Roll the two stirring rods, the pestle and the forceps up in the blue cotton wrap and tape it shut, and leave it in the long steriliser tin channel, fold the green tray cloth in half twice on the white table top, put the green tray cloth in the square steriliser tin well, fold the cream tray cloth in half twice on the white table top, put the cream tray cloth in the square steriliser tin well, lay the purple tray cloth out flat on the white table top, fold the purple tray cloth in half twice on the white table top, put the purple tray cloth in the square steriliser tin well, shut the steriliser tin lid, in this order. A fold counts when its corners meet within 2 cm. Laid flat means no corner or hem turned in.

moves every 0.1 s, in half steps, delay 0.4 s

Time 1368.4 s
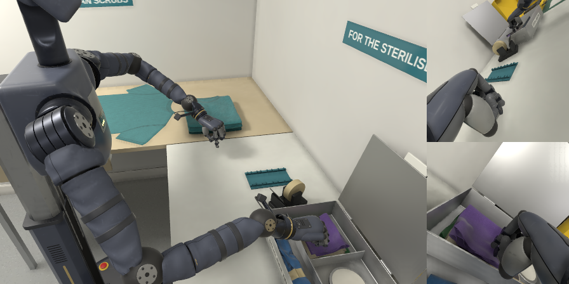C534 R573676386543590508589456515000t521544580i518548625m506543574r490540566l478539560e460638339 L500670503529593476429538560000t522456580i518452625m506456574r490460566l478461560e406600561

R502508500
R500508500
R500506500
R502506500
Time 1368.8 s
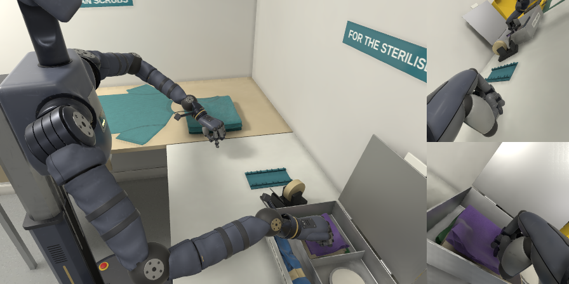C534 R576677387542590507589457516000t521544580i518548625m506543574r490540566l478539560e463637341 L500670503529593476429538560000t522456580i518452625m506456574r490460566l478461560e406600561

hold
hold
hold
R500500498
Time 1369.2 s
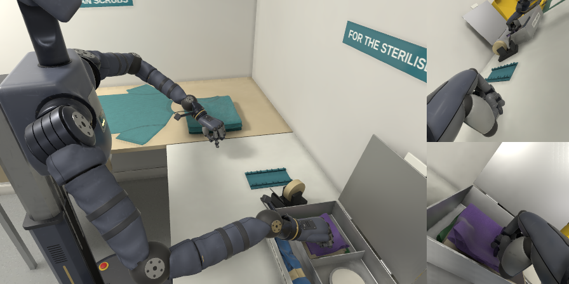C534 R576679387542590507589457516000t521544580i518548625m506543574r490540566l478539560e464638342 L500670503529593476429538560000t522456580i518452625m506456574r490460566l478461560e406600561

R502500498
R504500496
R506500495
hold
R504498498
R506498497
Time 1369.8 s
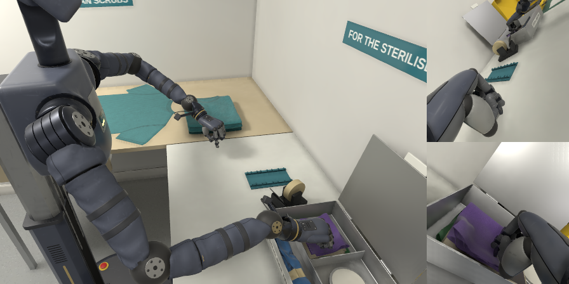C534 R577679387542590507589457516000t521544580i518548625m506543574r490540566l478539560e464638343 L500670503529593476429538560000t522456580i518452625m506456574r490460566l478461560e406600561

hold
R502500498
hold
hold
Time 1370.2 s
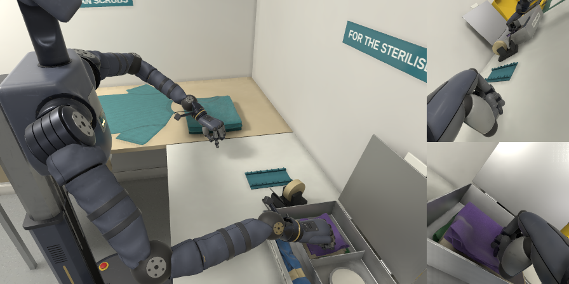C534 R578679386542590507589457516000t521544580i518548625m506543574r490540566l478539560e464637343 L500670503529593476429538560000t522456580i518452625m506456574r490460566l478461560e406600561

hold
R500500502
R500502502
R502502500
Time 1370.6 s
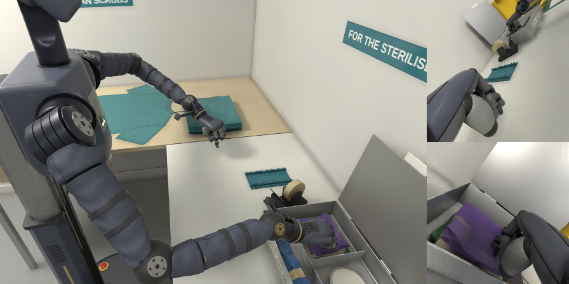C534 R578679386542590507589457516000t521544580i518548625m506543574r490540566l478539560e465637343 L500670503529593476429538560000t522456580i518452625m506456574r490460566l478461560e406600561

hold
R502500498
R504500498
R504500498
R502502498
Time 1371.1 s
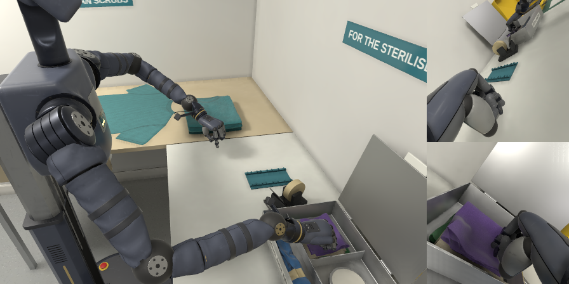C534 R579679386542590507589457516000t521544580i518548625m506543574r490540566l478539560e465637343 L500670503529593476429538560000t522456580i518452625m506456574r490460566l478461560e406600561

hold
hold
R500498500
hold
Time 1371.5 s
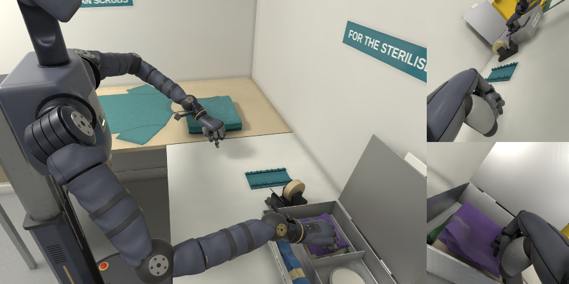C534 R579679385542590507589457516000t521544580i518548625m506543574r490540566l478539560e466637343 L500670503529593476429538560000t522456580i518452625m506456574r490460566l478461560e406600561

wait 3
R500502500
hold
hold
R502500498
R504500498
R504500498
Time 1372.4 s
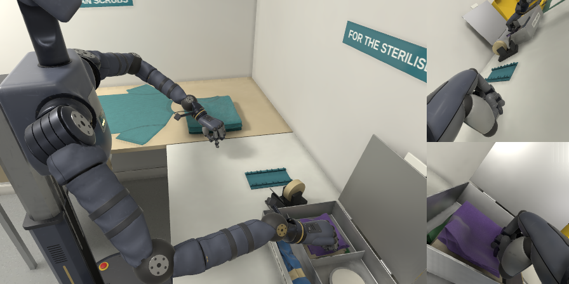C534 R579680385542590507589457516000t521544580i518548625m506543574r490540566l478539560e466636343 L500670503529593476429538560000t522456580i518452625m506456574r490460566l478461560e406600561

R504500498
R504500498
hold
R504500498
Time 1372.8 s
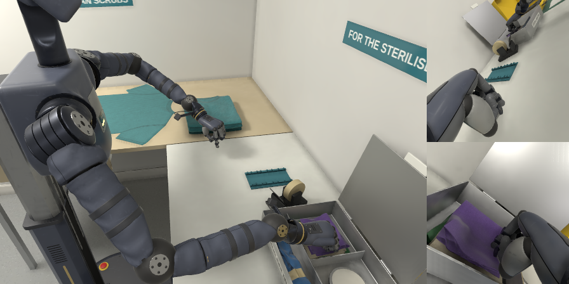C534 R580680385542590507589457516000t521544580i518548625m506543574r490540566l478539560e466636343 L500670503529593476429538560000t522456580i518452625m506456574r490460566l478461560e406600561

Ri499500500
hold
Ri499501500
hold
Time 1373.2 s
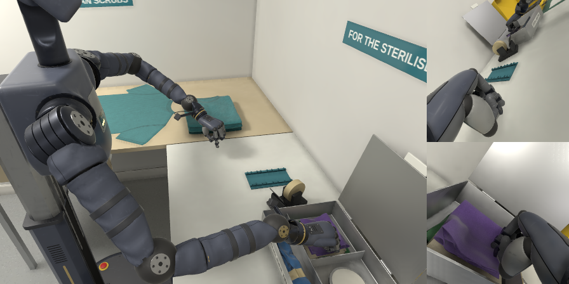C534 R581680384542590507589457516000t521544580i518548624m506543574r490540566l478539560e467636343 L500670503529593476429538560000t522456580i518452625m506456574r490460566l478461560e406600561

hold
R498494500
R498490500
R500488500e505490489
R500488502i500502501e507490489
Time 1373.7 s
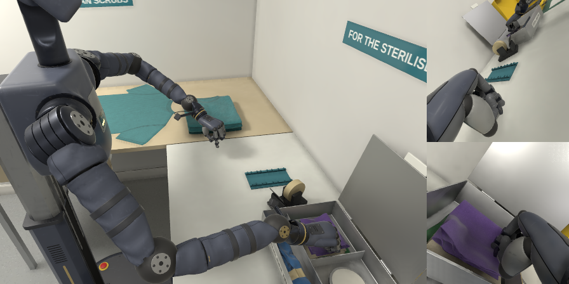C534 R581680384542590507589457516000t521544580i517546624m506543574r490540566l478539560e467636343 L500670503529593476429538560000t522456580i518452625m506456574r490460566l478461560e406600561

R497486506500500504500e505492493
R495486509499500508500
R495484509499500508500
R493486509499500510500
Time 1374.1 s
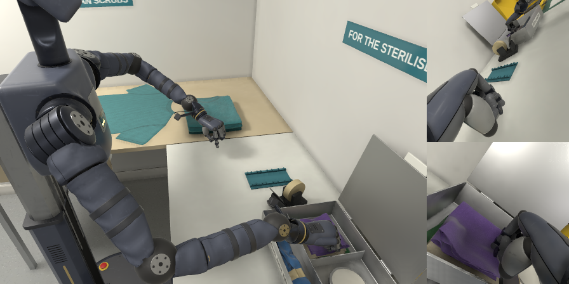C534 R581678384542590507589457516000t521544580i517546624m506543574r490540566l478539560e467635342 L500670503529593476429538560000t522456580i518452625m506456574r490460566l478461560e406600561

R493488511499498510500
R493488511497498510500
R493486509497500510500
R493486509499500508500
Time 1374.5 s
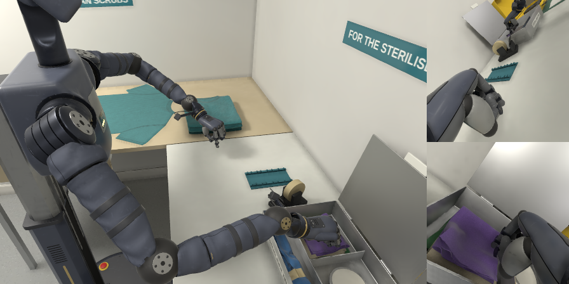C534 R580675386538592506591461516000t521544580i518548625m506543574r490540566l478539560e469633341 L500670503529593476429538560000t522456580i518452625m506456574r490460566l478461560e406600561

R493486509499500508500
R495488509499500508500
hold
hold
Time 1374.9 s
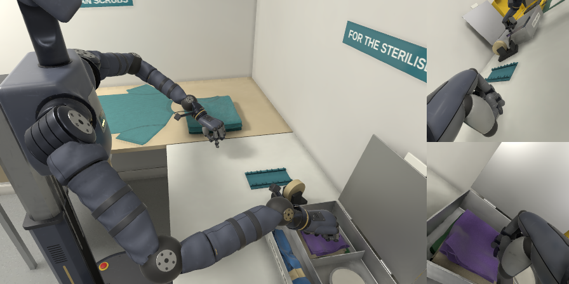C534 R578673388531595505594469517000t521544580i518548625m506543574r490540566l478539560e471630340 L500670503529593476429538560000t522456580i518452625m506456574r490460566l478461560e406600561

hold
hold
R498500500500504500500
R496502502500510498500
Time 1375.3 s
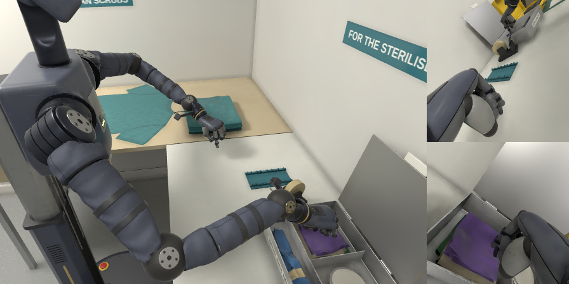C534 R577670390526596505595473517000t521544580i518548625m506543574r490540566l478539560e472629341 L500670503529593476429538560000t522456580i518452625m506456574r490460566l478461560e406600561

R494504503498514498500
R494504503498514498500
R494502503500514496500
R494502503500516496500
R494504503500516496500
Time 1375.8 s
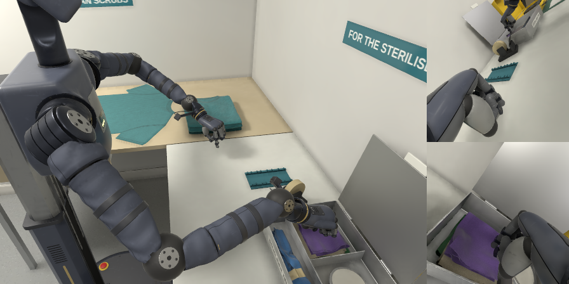C534 R576671390527596504595473514000t521544580i518548625m506543574r490540566l478539560e472630342 L500670503529593476429538560000t522456580i518452625m506456574r490460566l478461560e406600561

R494504503500516498500
R494504503498514498500
R494502503498514496500
R494502503500516496500
